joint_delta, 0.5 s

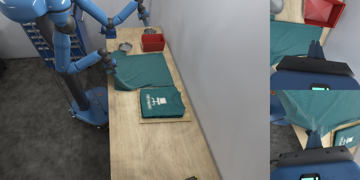R joints -11 -27 139 -4 -94 100, 328 -184 1043, 33 -1 -94, 94 0 33, 3. L joints 4 35 97 11 -113 -87, 650 221 1203, 32 -15 -93, 95 5 32, 4. Torso joints 842. Base. Camera 349 -1059 1991, 10 58 -81, 99 -14 3

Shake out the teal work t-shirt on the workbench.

R410576517455456570499 L500500499500500500503
